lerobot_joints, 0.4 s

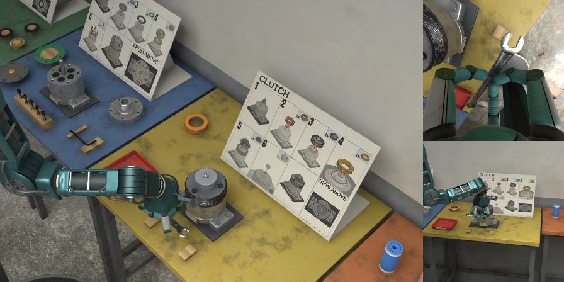R joints 19 4 99 36 -77 127, 450 -50 924, 3 6 -100, -82 -57 -6, 11, tips 0 -21 138, 9 5 133, -9 5 133. Torso joints 830. Camera 443 -976 2177, 10 69 -72, 99 -14 0
{"j1.pos": 18.9, "j2.pos": 4.1, "j3.pos": 98.8, "j4.pos": 35.6, "j5.pos": -77.4, "j6.pos": 127.3, "grip.pos": 8, "thumb_x.pos": 0.0, "thumb_y.pos": -20.7, "thumb_z.pos": 137.6, "index_x.pos": 9.2, "index_y.pos": 5.3, "index_z.pos": 133.1, "middle_x.pos": -8.9, "middle_y.pos": 5.1, "middle_z.pos": 133.0, "t1.pos": 829.8}

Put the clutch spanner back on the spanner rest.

{"j1.pos": 18.4, "j2.pos": 5.1, "j3.pos": 80.8, "j4.pos": 39.1, "j5.pos": -63.5, "j6.pos": 116.7, "grip.pos": 0, "thumb_x.pos": 0.0, "thumb_y.pos": -13.4, "thumb_z.pos": 133.6, "index_x.pos": 7.9, "index_y.pos": 4.9, "index_z.pos": 132.5, "middle_x.pos": -8.0, "middle_y.pos": 4.9, "middle_z.pos": 132.3, "t1.pos": 829.9}
